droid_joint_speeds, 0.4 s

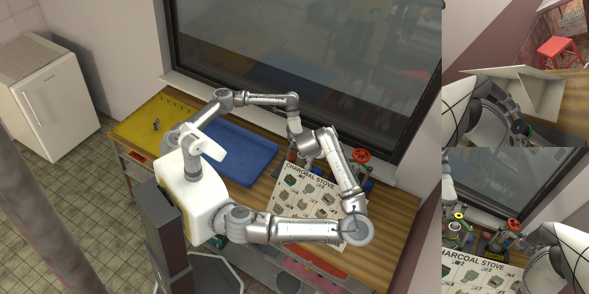R joints 81 66 -40 117 -104 101 -117, 533 -177 1255, 0 0 -100, 100 0 0, 104, tips 9 -10 133, 25 112 135, 6 113 135, -11 113 131. L joints 78 40 -64 71 119 -79 -69, 697 102 1035, 0 -1 -100, 37 93 0, 19, tips 15 -31 134, 25 -67 136, 6 -65 134, -11 -46 60. Torso joints 776. Base. Camera -335 -732 2407, 39 55 -74, 81 -58 -1

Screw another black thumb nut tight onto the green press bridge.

[0.00, 0.00, 0.00, 0.00, 0.00, 0.00, 0.00, 0.00, 0.000, 0.000, 0.000, 0.000, 0.000, 0.000, 0.000, 0.000, 0.000, 0.000, 0.000, 0.000, 0.00, -0.01, 0.01, -0.03, 0.01, -0.03, -0.03, 0.80, -0.002, 0.063, 0.018, 0.005, -0.036, 0.012, -0.002, -0.020, 0.008, 0.000, 0.000, 0.000, 0.000, 0.000, 0.000, 0.000]
